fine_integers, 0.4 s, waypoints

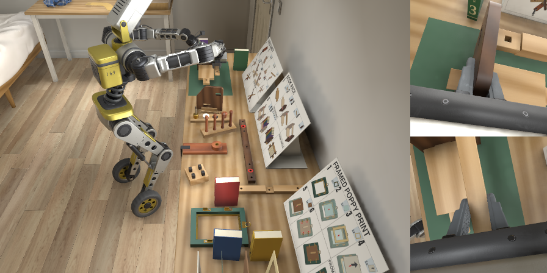R 576 -70 128, 28 45 -85, 85 -52 1, 27. L 621 96 111, 60 -37 -71, -52 -85 0, 14. Base. Camera -423 -1538 1068, 40 65 -65, 85 -53 0
57625,-6958,12797,-24313,-13664,-7014,2720,62115,9591,11125,26242,-7393,10864,1388,0,0,0

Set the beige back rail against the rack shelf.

58075,-6102,12790,-24247,-13645,-7104,1468,62066,9596,11235,26208,-7356,10848,0,2,-1,0
